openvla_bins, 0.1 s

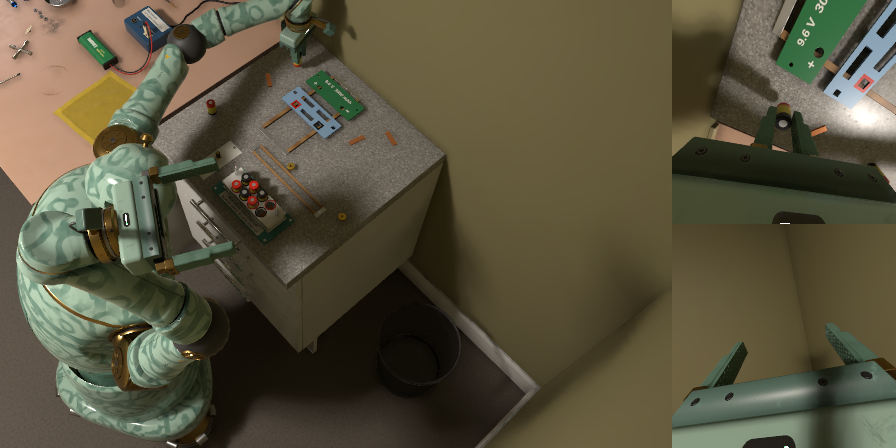R -150 -22 859, 97 -25 5, 25 88 -41, 110. L -99 -454 1842, -4 44 90, -52 76 -39, 22. Base. Camera 1508, 4 -45 -89

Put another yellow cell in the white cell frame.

128 128 128 128 128 128 255 125 144 117 128 126 123 37 128 128 128
